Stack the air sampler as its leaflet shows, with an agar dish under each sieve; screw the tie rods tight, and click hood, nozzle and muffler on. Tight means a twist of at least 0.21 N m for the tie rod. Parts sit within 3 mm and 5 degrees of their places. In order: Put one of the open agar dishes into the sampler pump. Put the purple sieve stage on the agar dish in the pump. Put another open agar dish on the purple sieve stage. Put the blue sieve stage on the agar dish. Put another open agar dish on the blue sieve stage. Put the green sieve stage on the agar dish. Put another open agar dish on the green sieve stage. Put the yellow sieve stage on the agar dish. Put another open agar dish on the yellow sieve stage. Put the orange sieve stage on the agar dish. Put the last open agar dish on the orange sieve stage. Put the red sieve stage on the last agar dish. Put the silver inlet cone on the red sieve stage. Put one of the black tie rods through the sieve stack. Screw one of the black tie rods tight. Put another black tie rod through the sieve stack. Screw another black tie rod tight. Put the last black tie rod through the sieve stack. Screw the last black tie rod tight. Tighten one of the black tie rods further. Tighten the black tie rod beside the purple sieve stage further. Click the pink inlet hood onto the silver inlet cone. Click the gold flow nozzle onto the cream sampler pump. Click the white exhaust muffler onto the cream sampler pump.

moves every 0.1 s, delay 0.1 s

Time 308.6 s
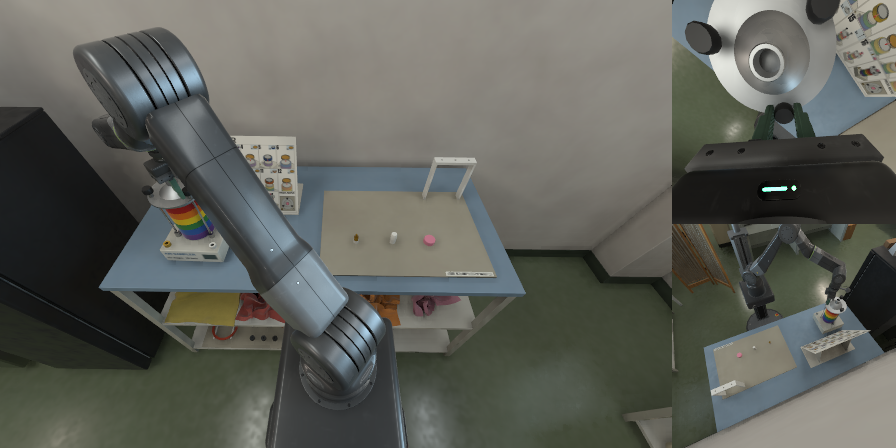C549 R390637396500600500572500569027e443534333 E501549

R502499500500558500500
R502499500500557500500
R502499500500557500500
R502499500500557500500
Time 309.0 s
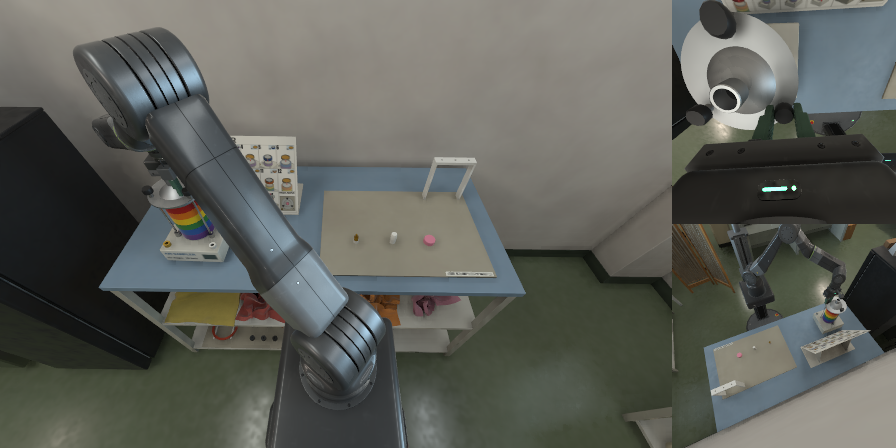C549 R390637396500600500600500492027e443535333 E501549

R502499500500557500500
R502499500500557500500
R502499500500558500500
R502499500500558500500
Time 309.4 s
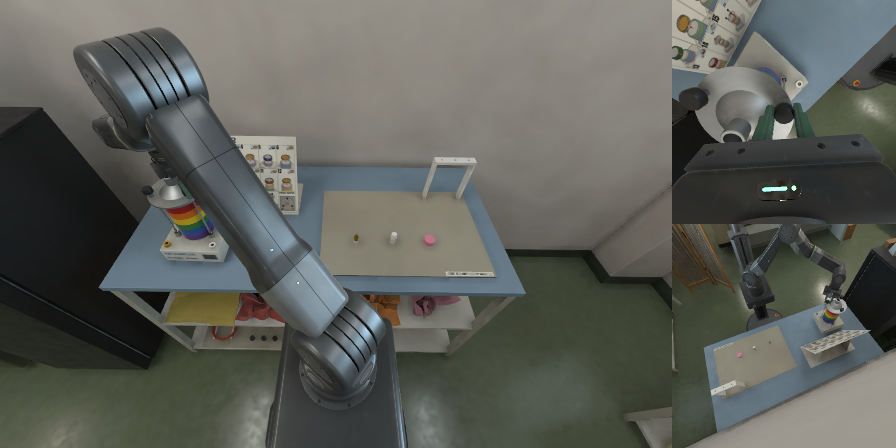C549 R390637396500600500560500420027e443535333 E501549

R502499500500557500500
R502499500500557500500
R502499500500553500500
R502499500500534500500
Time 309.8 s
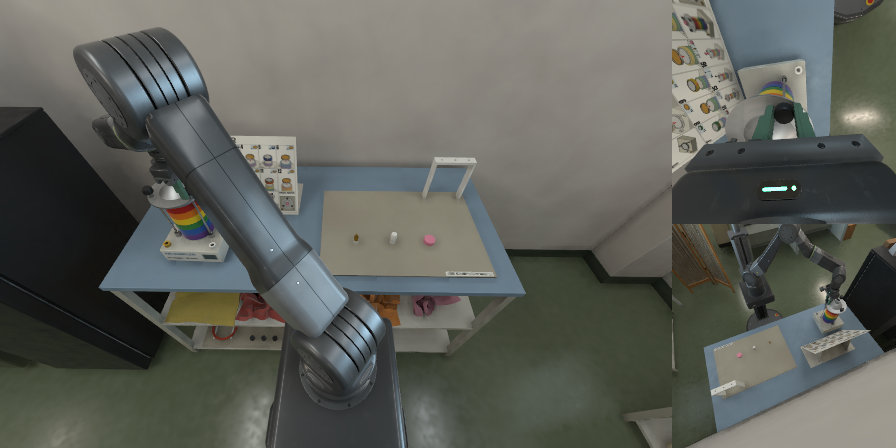C549 R390637396500600500480500402027e443535333 E501549

R502499500500513500500
hold
hold
R502499500500498500515
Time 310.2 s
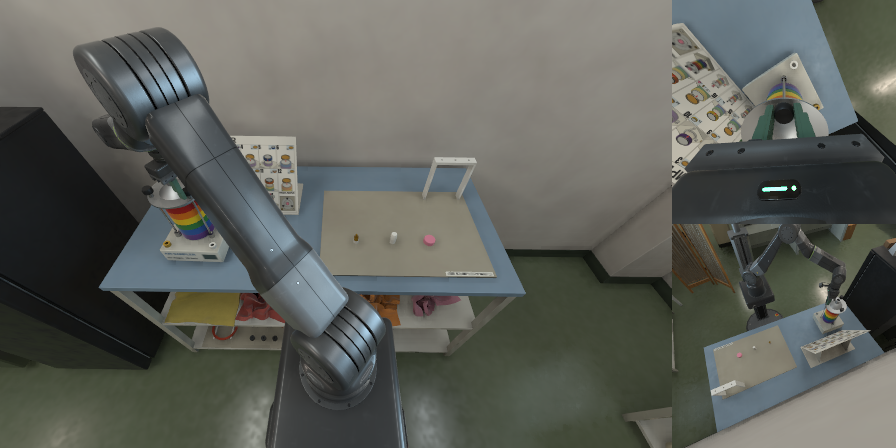C549 R390637396500600500452500412027e443535333 E501549

R502499500500493500511
R502499500500474500500
R502499500500454500500
R500499499500445500500
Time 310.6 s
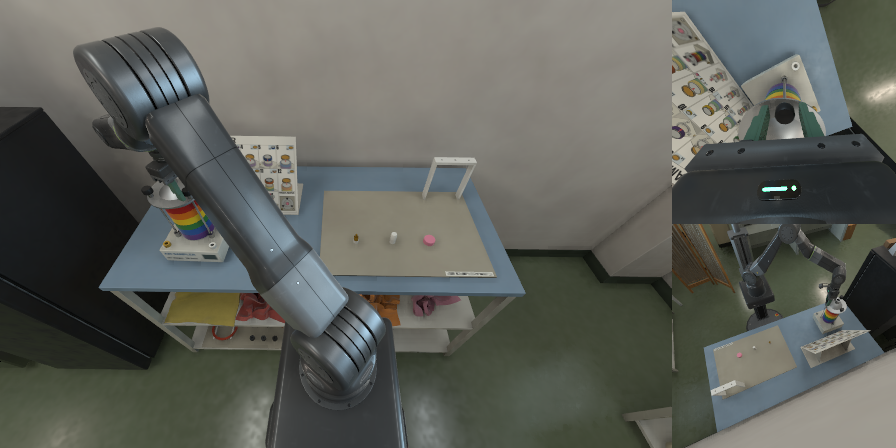C549 R391637397500600500468500405042e443535333 E501549

R500499499500444500500
R501499499500443500500
R501499499500443500500
R501499499500443500500
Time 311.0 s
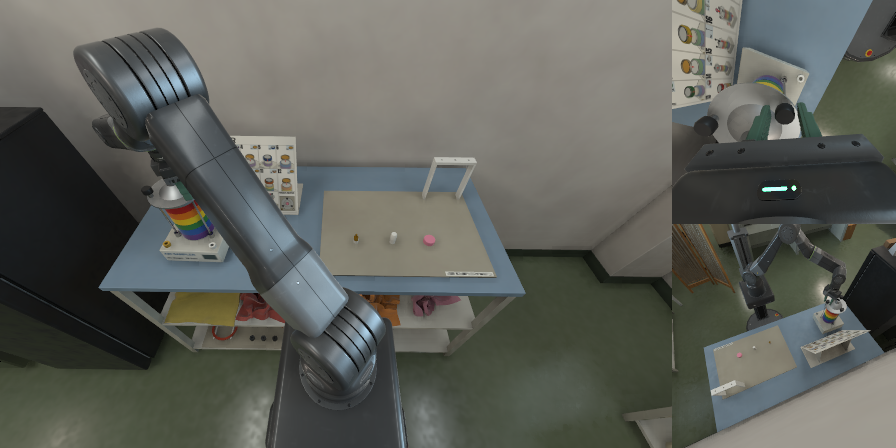C549 R390637397500600500548500412038e443535334 E501549

R501499499500443500500
R501499499500444500500
R501499499500444500500
R501499499500443500500
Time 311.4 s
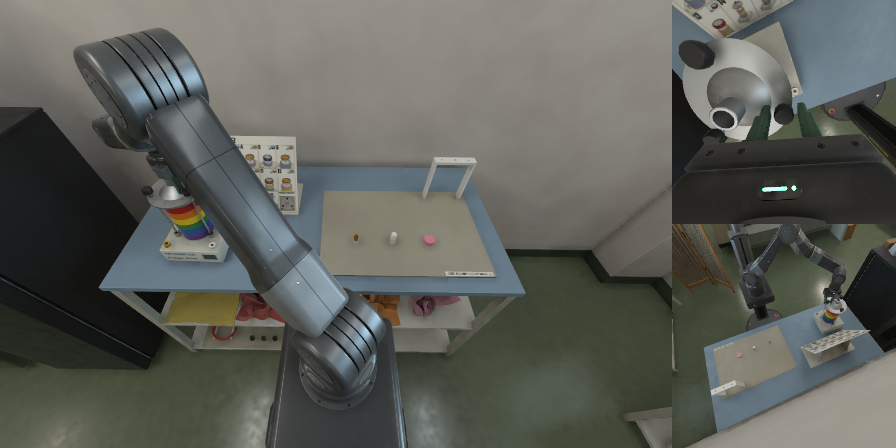C549 R390637397500600500597500477038e443535334 E501549

R501499499500443500500
R501499499500443500500
R501499499500444500500
R501499499500444500500
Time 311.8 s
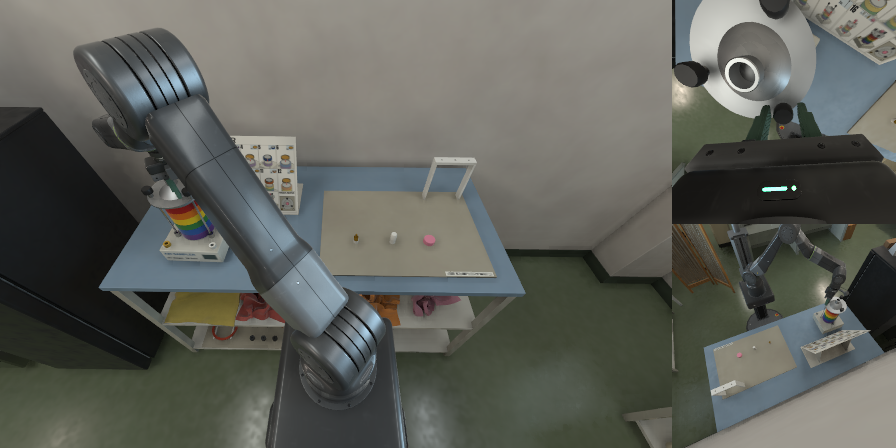C549 R390637397500600500582500558038e443535334 E501549

R501499499500443500500
R501499499500443500500
R501499499500443500500
R501499499500444500500
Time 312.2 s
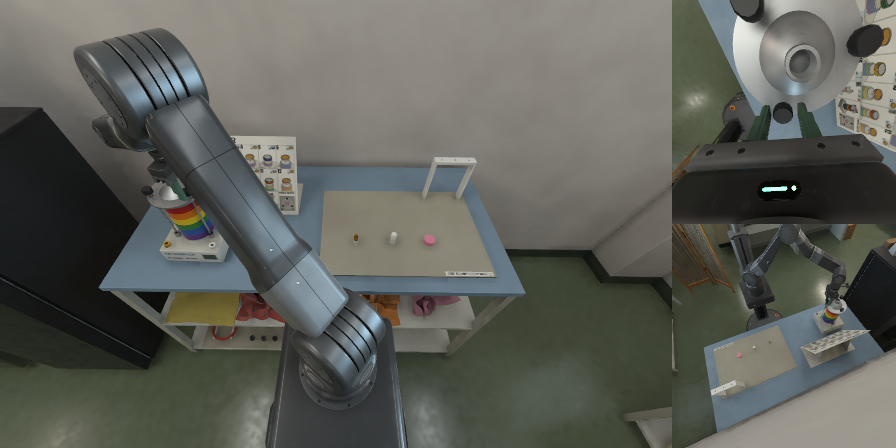C549 R390637397500600500511500599038e443535334 E501549

R501499499500444500500
R501499499500443500500
R501499499500443500500
R501499499500443501500
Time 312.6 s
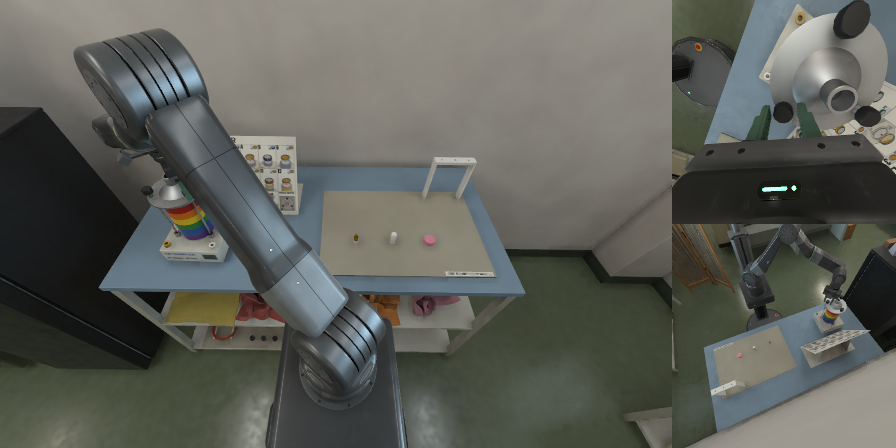C549 R390637397500600500433501575038e443535334 E501549

R501499499500443501500
R502499499501444500500
R501499499501444500500
R501499498500443500500
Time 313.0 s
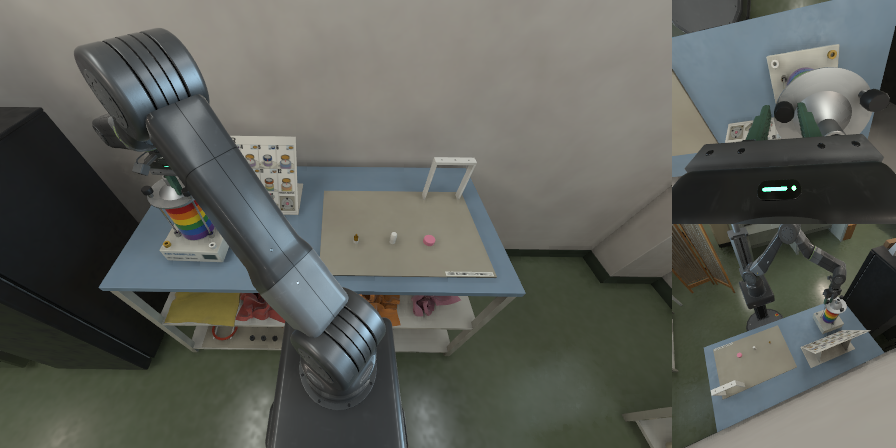C549 R390637397500600500400500500038e443535333 E501549

R501499499500447500500
R501499499500467500500
R501499499500488500500
hold
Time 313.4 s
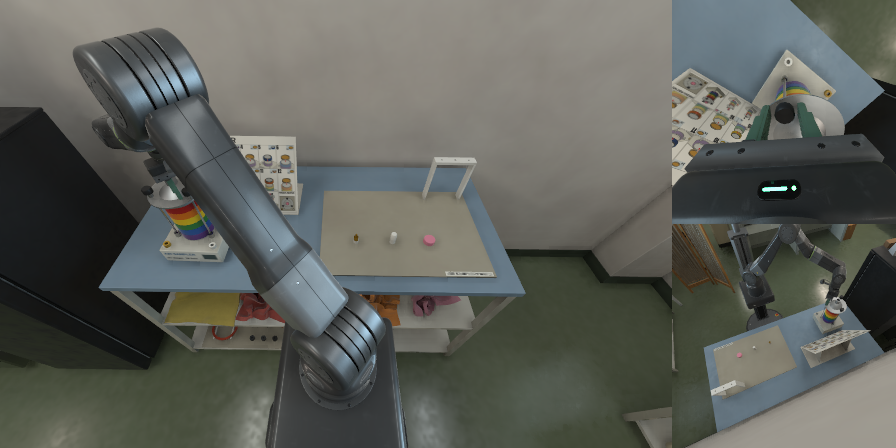C549 R390637396500600500424500435038e443535333 E501549

hold
R501499499500502501462
R501499499500508501500
R501498499500526500500
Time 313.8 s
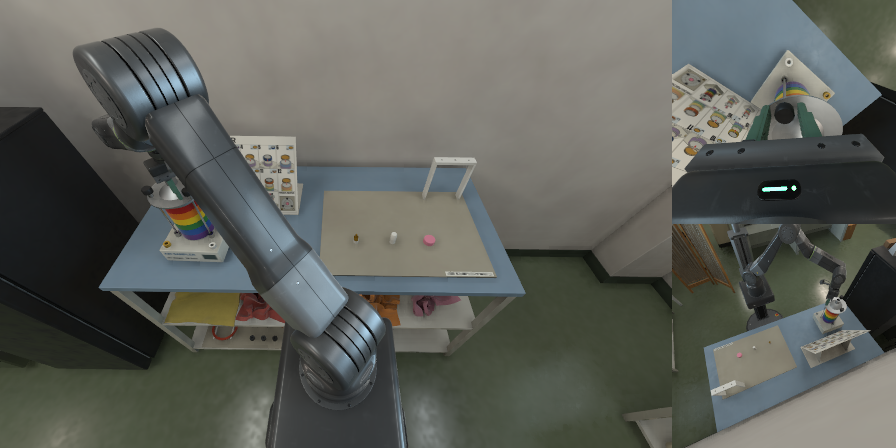C549 R390637396500600500424500435038e443535333 E501549

R502499500500545500500
R502499500500555500500
R502499500500557500500
R502499500500557500500
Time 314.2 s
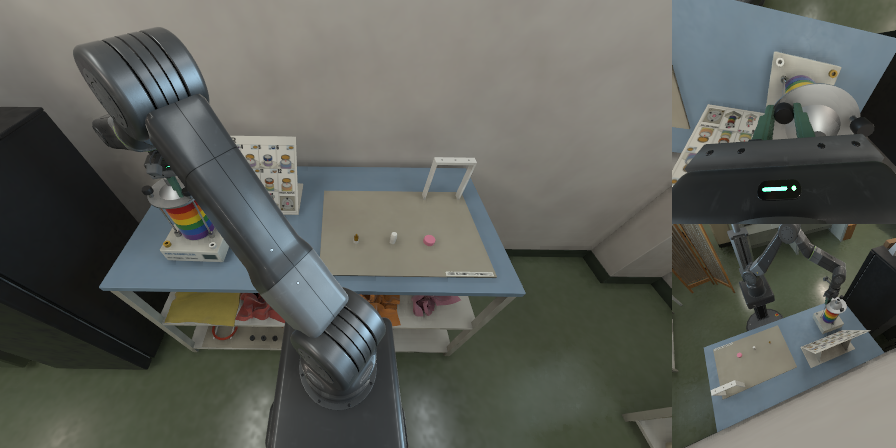C549 R390637396500600500401500486027e443534334 E501549

R502499500500557500500
R502499500500557500500
R502499500500557500500
R502499500500557500500
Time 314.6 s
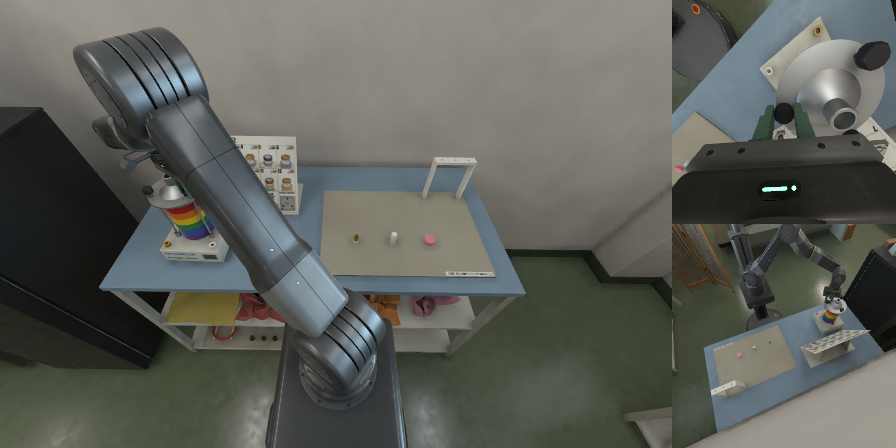C549 R390637396500600500424500565027e443534333 E501549

R502498500500557500500
R502498500500556500500
R502498500500556500500
R502498500500557500500
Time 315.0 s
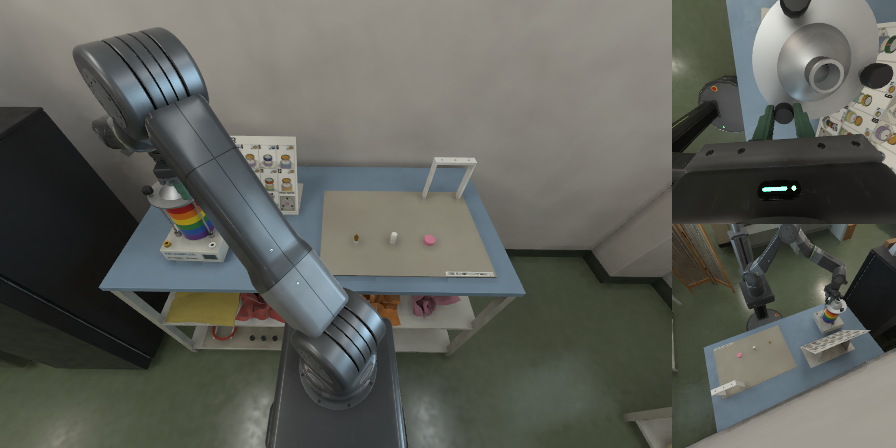C549 R390637396500600500497500600027e443534333 E501549

R502498500500557500500
R502498500500557500500
R502498500500557500500
R502498500500557500500
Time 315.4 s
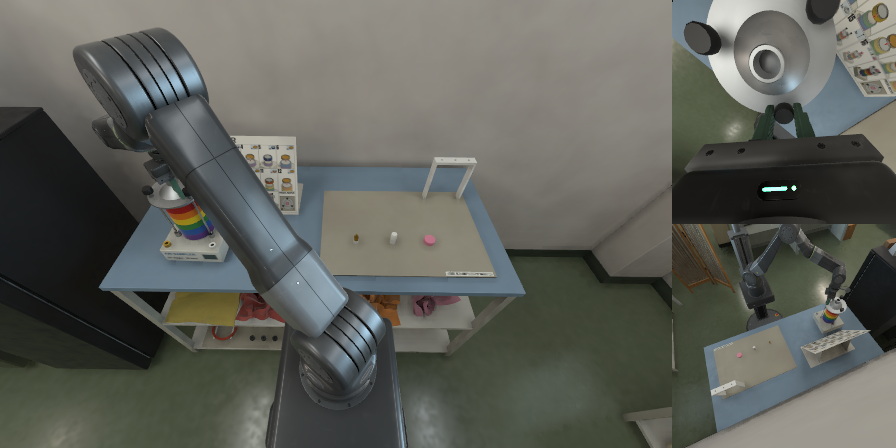C549 R390637396500600500573500569027e443535333 E501549

R502498500500557500500
R502498500500557500500
R502498500500558500500
R502498500500558500500
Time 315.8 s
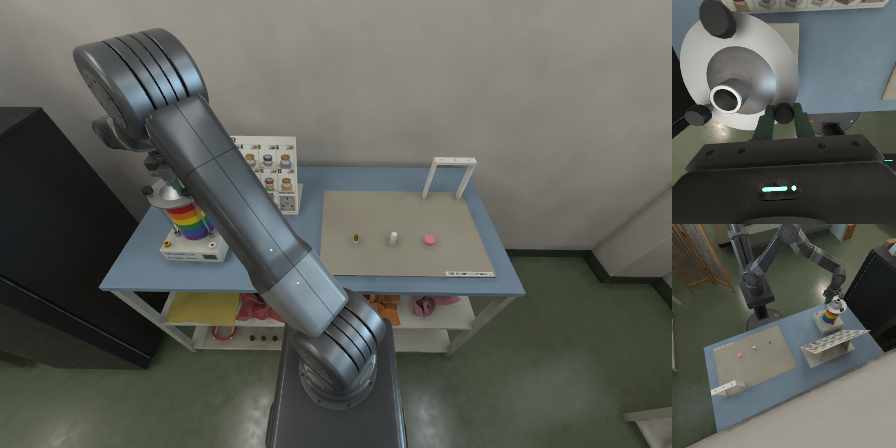C549 R390637396500600500600500492027e443535334 E501549

R502498500500558500500
R502498499500558500500
R501499498500557500500
R500499499500558500500
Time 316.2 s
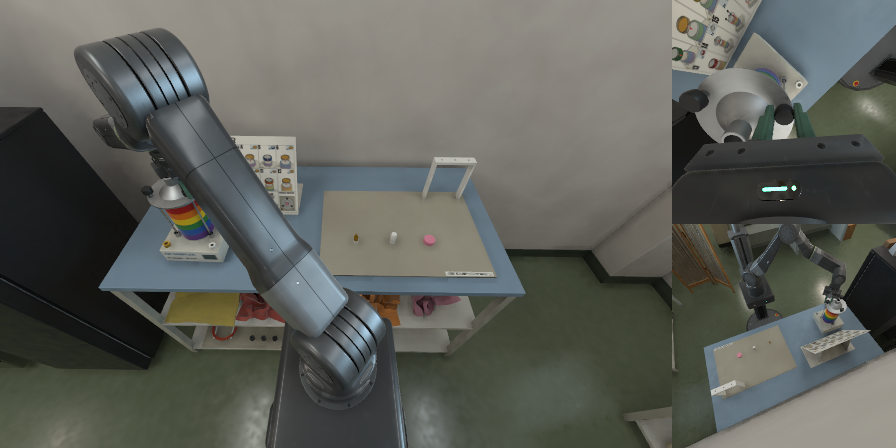C549 R391637397500600500560500420027e443535334 E501549

R500499499500558500500
R500499500501558500500
R501499500501554500500
R501499500500534500500
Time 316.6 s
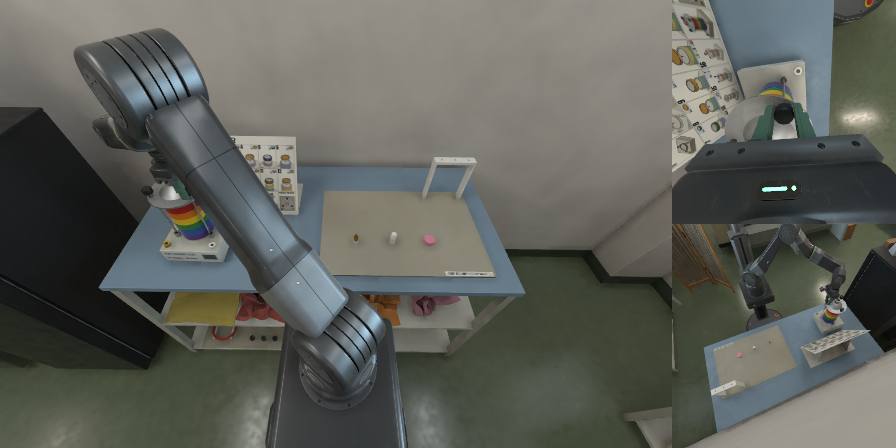C549 R390637396500600500480500402028e443535334 E501549

R501499500500514500500
hold
hold
R501499500500500500515
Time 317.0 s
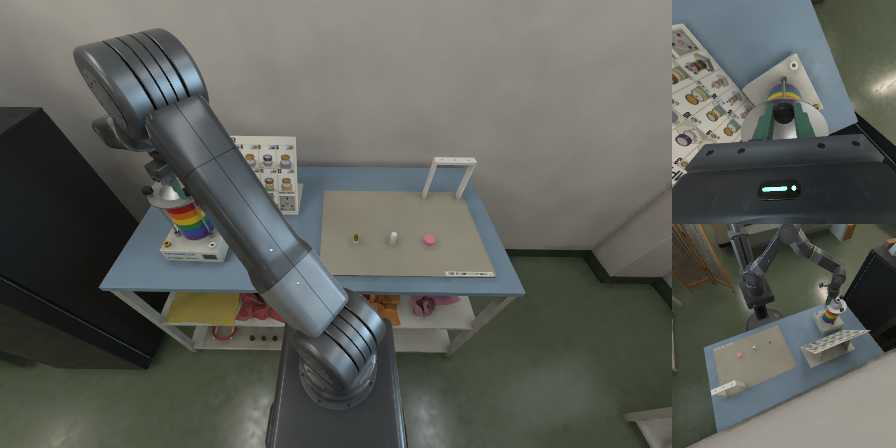C549 R390637396500600500452500412027e443535334 E501549

R501499500500500500511
hold
hold
hold
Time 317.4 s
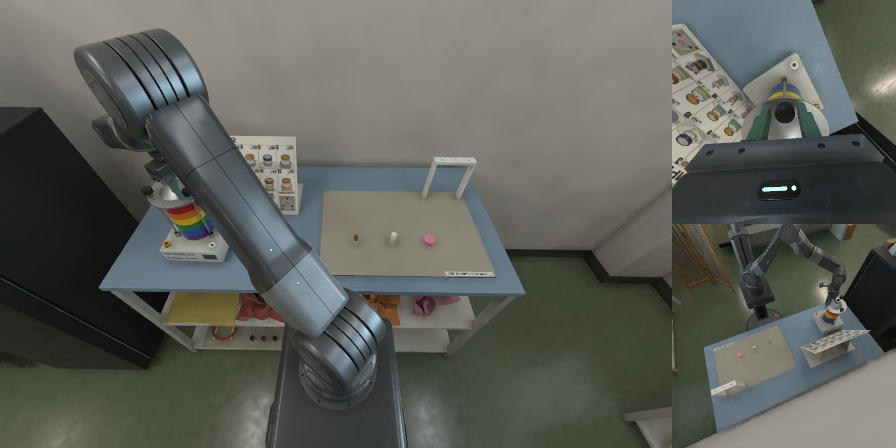C549 R390637397500600500452500412038e443535334 E501549

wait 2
R502499499501498500500
R502499499501492500500
R501499499500474501500
R500499499500455500500
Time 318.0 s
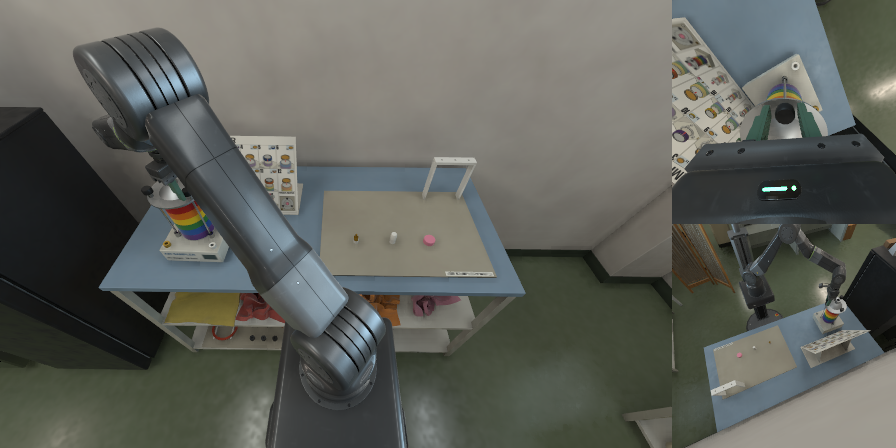C549 R391637396500600500461500408038e443535333 E501549

R501499499500445500500
R501499499500443500500
R501499499500444500500
R501499499500444500500
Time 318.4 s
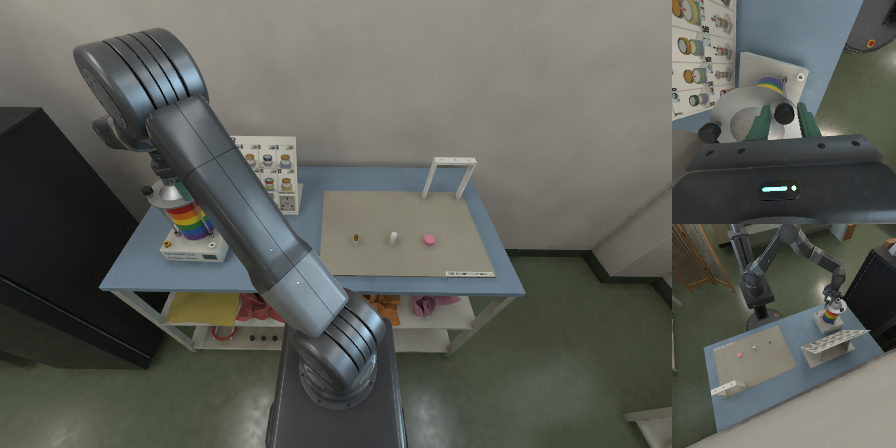C549 R390637397500600500539500408038e443535333 E501549

R501499499500443500500
R501499499500443500500
R501499499500443500500
R501499499500443500500
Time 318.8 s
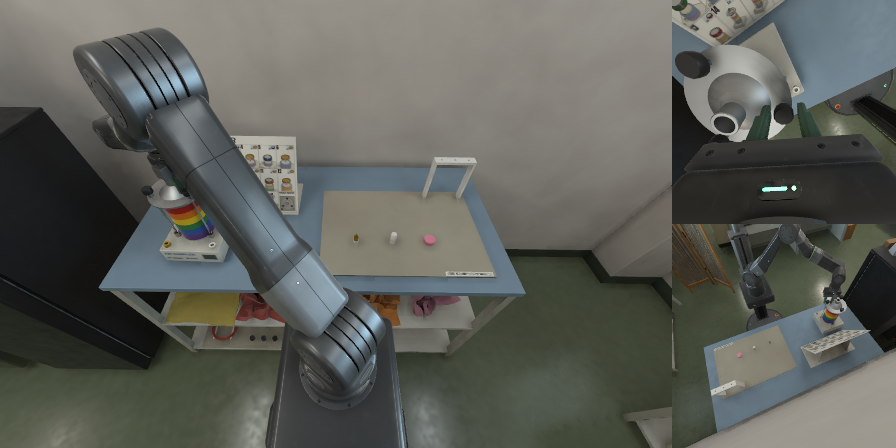C549 R390637396500600500595500467038e443535333 E501549

R501499499500444500500
R501499499500444500500
R501499499500443500500
R501499499500443500500
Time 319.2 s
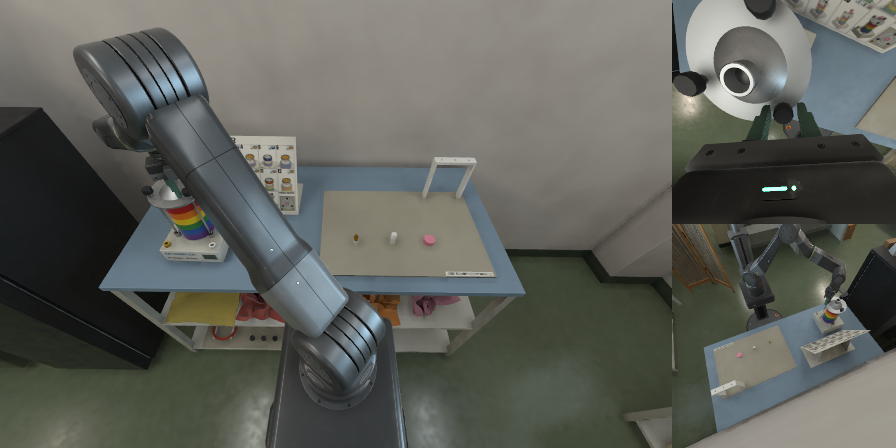C549 R390637396500600500587500549038e443535333 E501549

R501499499500443500500
R501499499500444500500
R501499499500444500500
R501499499500443500500
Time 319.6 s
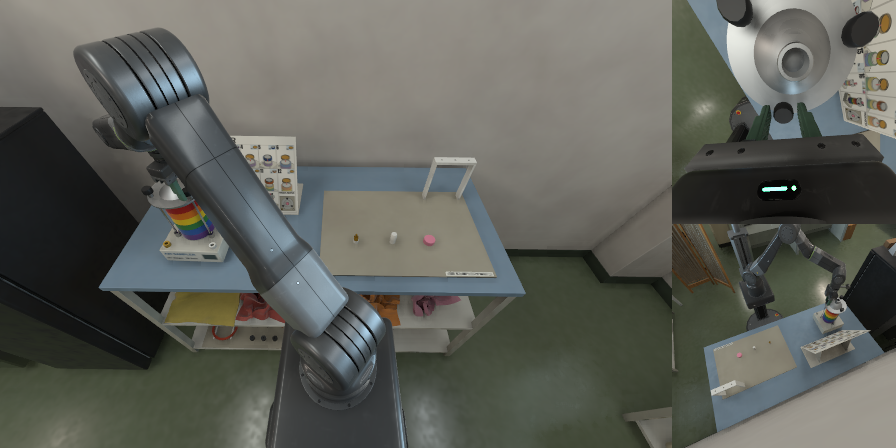C549 R390637396500600500522500598038e443535334 E501549

R501499499500443500500
R501499499500443500500
R501499499500443500500
R501499499501444500500
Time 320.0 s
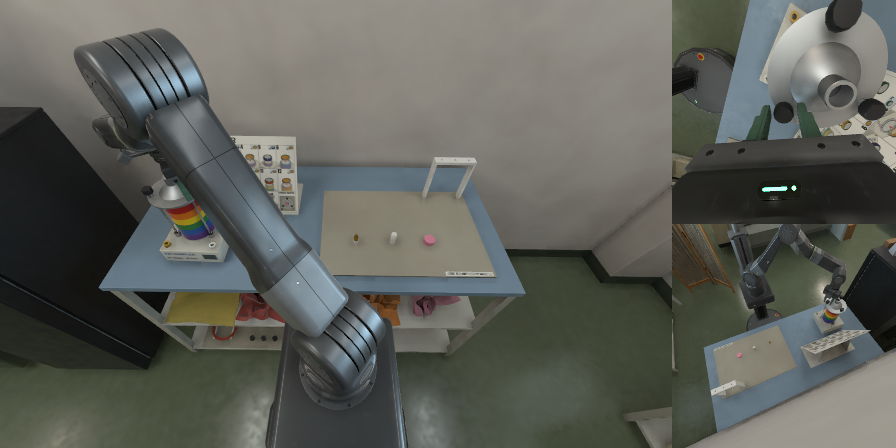C549 R390637396500600500441500581038e443535334 E501549

R501499499500444501500
R501499499500443500500
R501499500500443500500
R501499499500443500500
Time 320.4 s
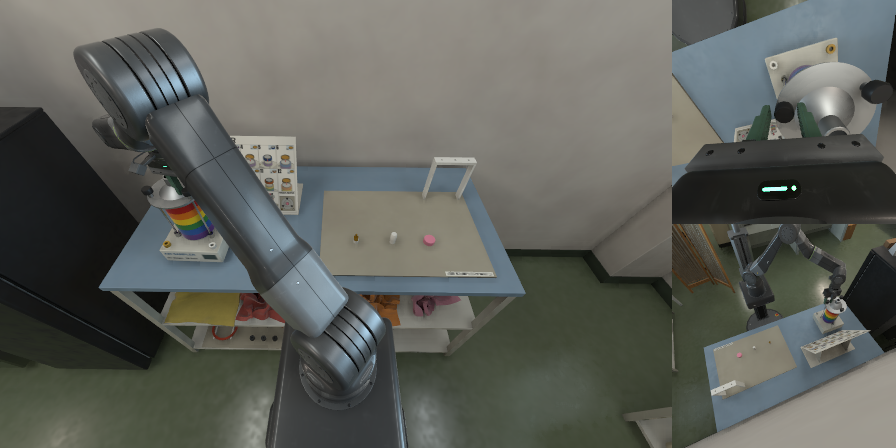C549 R390637396500600500400500510038e443535334 E501549

R502499499500444501500
R502499499500448501500
R501499499500467500500
R500499499500487500500
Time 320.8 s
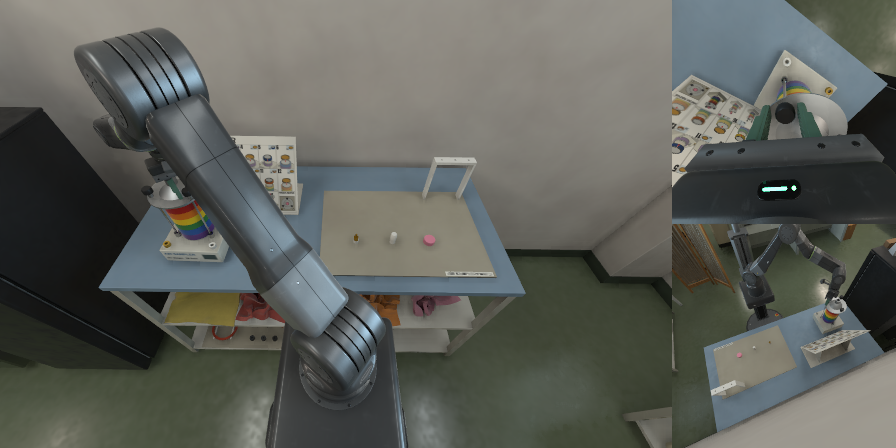C549 R391637397500600500422500438038e443535334 E501549

hold
hold
R502498499501503500463
R501499499501508500500
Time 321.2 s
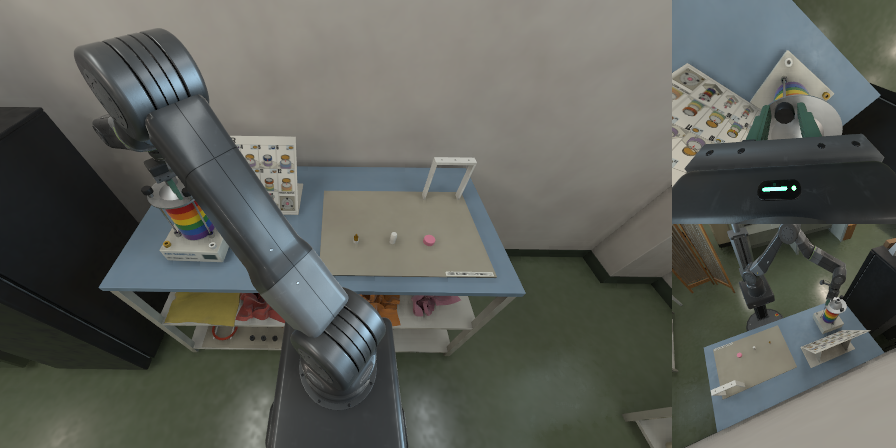C549 R390637396500600500425500434038e443535334 E501549

R501499499500526500500
R501499499500546500500
R502499500500555500500
R502499500500557500500
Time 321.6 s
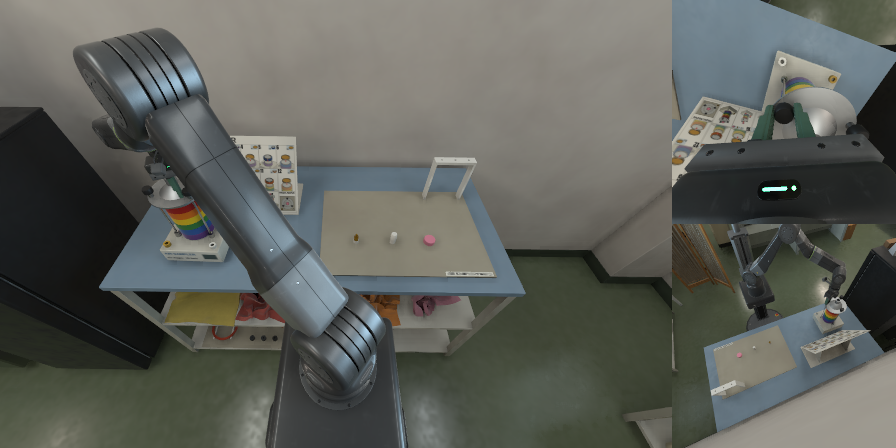C549 R390637396500600500403500475028e443535334 E501549

R502499500500558500500
R502499500500558500500
R502499499500558500500
R501499499500558500500
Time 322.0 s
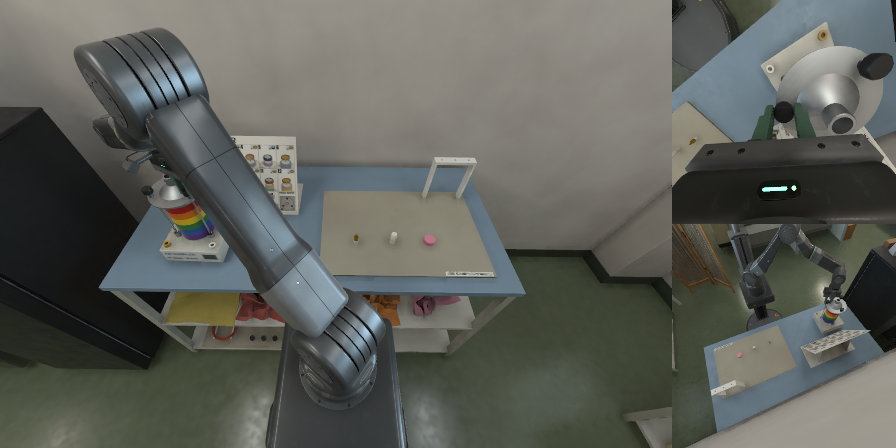C549 R390637397500600500417500555028e443535334 E501549

R501499499500558500500
R501499499500558500500
R500499499500558500500
R500499499500558500500
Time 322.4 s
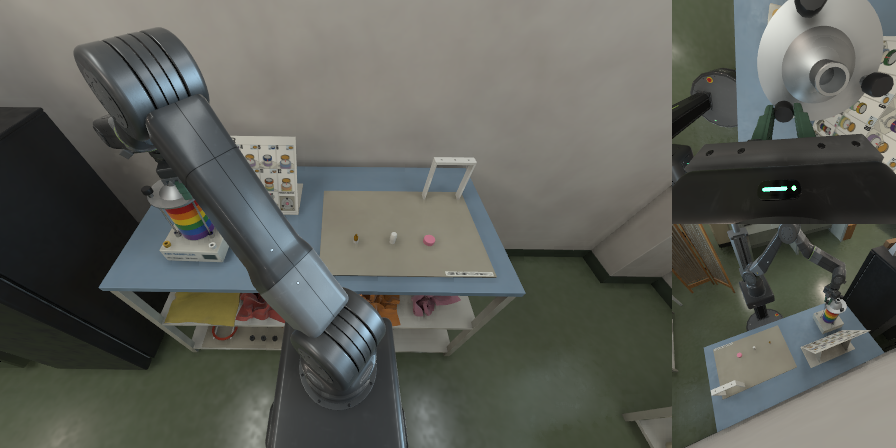C549 R391637396500600500486500599028e443535334 E501549

R500499500500558500500
R501499500500558500500
R501499500500558500500
R502499500500558500500
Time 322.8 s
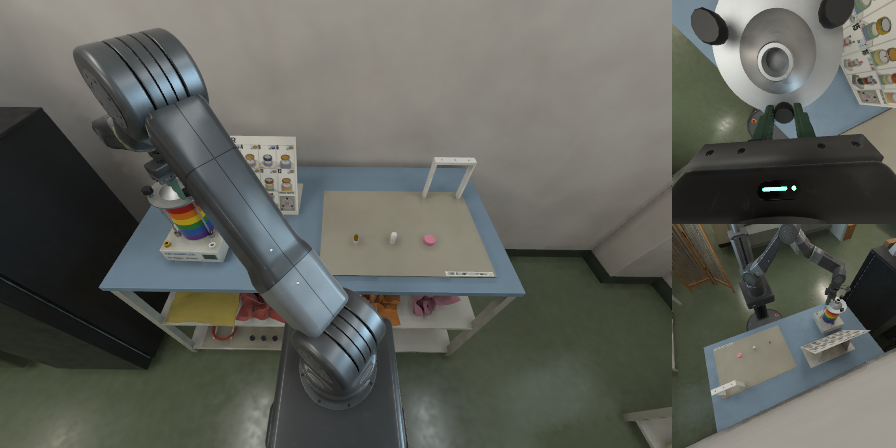C549 R390637396500600500564500576028e443535334 E501549

R502499500500558500500
R502499500500558500500
R502499500500558500500
R502499500500559500500
